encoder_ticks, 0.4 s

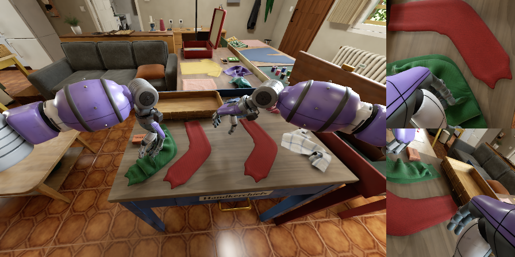R joints 104 55 -82 99 81 -50 -2, 562 -169 877, 0 0 -100, 70 71 0, 53, tips 15 13 124, 21 80 125, 4 81 125, -13 80 122. L joints 109 33 -87 94 83 -95 18, 459 135 870, -52 47 -71, -53 47 70, 38, tips 15 -21 124, 21 -73 125, 4 -75 126, -12 -73 121. Torso joints 385. Base. Head -5 45. Camera 182 -7 1267, 70 -6 -71, -9 -100 0
3228,2670,1117,3171,2973,1483,2025,53,15,13,124,21,80,125,4,81,125,-13,80,122,3288,2427,1061,3114,2993,964,2258,38,15,-21,124,21,-73,125,4,-75,126,-12,-73,121,385,0,0,2048,1991,2560

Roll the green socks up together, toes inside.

3230,2670,1118,3172,2973,1481,2027,52,15,13,124,21,81,126,4,81,125,-13,81,122,3276,2564,1091,3286,2945,1097,2292,37,15,-21,124,21,-73,125,4,-73,125,-12,-73,121,385,0,0,2048,1991,2562
